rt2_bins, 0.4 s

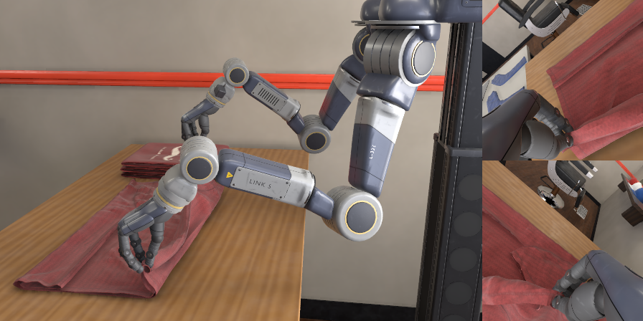R 559 -132 968, -1 0 -100, 100 4 -1, 0, tips 15 38 125, 22 51 126, 4 50 125, -13 47 122, -27 49 109. L 540 361 873, 0 0 -100, -100 -2 0, 0, tips 15 -39 125, 22 -52 126, 4 -53 126, -13 -47 122, -28 -48 109. Base. Camera 232 1152 1309, 15 -95 -28, -99 -15 0

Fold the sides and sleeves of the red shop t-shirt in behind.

0 166 128 104 128 125 127 255 128 128 128 128 128 128 128 128 128 128 128 128 128 128 128 142 128 122 128 128 128 255 128 128 128 128 128 128 128 128 128 128 128 128 128 128 128 128 128 128
